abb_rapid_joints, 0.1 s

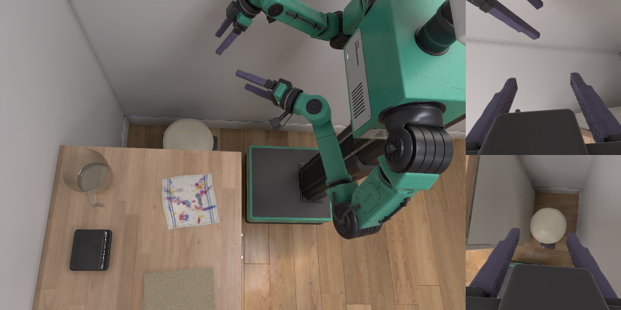R joints -9 14 2 133 22 -94 13, 430 -239 1054, 47 17 -87, 2 -98 -18, 62. L joints 4 30 -77 119 -49 -48 -8, 357 -96 1079, 76 -54 -37, -43 0 -90, 70. Torso joints 945. Camera 479 402 1933, -10 -30 -95, -99 -1 10
T_ROB_R: MoveAbsJ [-8.8,13.6,1.6,133.1,21.8,-93.9,12.7], vmax, fine, tool0;
T_ROB_R: g_MoveTo 62.0;
T_ROB_L: MoveAbsJ [3.8,29.6,-76.6,118.9,-49.2,-47.7,-7.9], vmax, fine, tool0;
T_ROB_L: g_MoveTo 70.0;
Set_torso [945.1];

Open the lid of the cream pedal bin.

T_ROB_R: MoveAbsJ [1.6,18.7,-3.4,130.8,17.4,-107.1,18.6], vmax, fine, tool0;
T_ROB_L: MoveAbsJ [1.1,25.7,-79.1,119.3,-49.2,-55.9,-11.4], vmax, fine, tool0;
